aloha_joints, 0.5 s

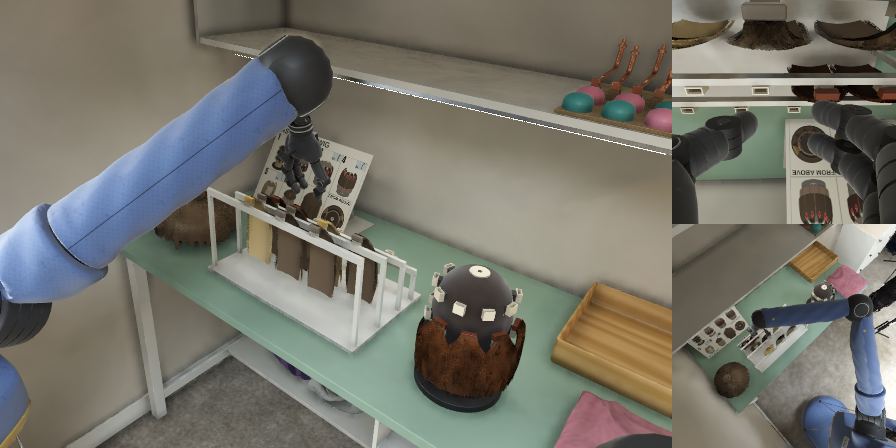R joints -33 132 27 92 -66 23 69, 811 -590 254, 20 -9 -98, 58 82 4, 44, tips 0 -34 177, 15 32 178, -15 32 178. Torso joints 508. Base. Camera -482 -799 850, 88 9 -47, 12 -99 5
[-0.584, 2.312, 0.474, 1.607, -1.148, 0.400, 1.197, 0.29, 0.000, -0.034, 0.177, 0.015, 0.032, 0.178, -0.015, 0.032, 0.178, 0.508, 0.000, 0.000, 0.000]

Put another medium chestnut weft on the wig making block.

[-0.680, 2.342, 0.555, 1.578, -1.117, 0.354, 1.503, 0.29, 0.000, -0.033, 0.177, 0.015, 0.032, 0.178, -0.015, 0.032, 0.178, 0.508, 0.000, 0.000, 0.000]
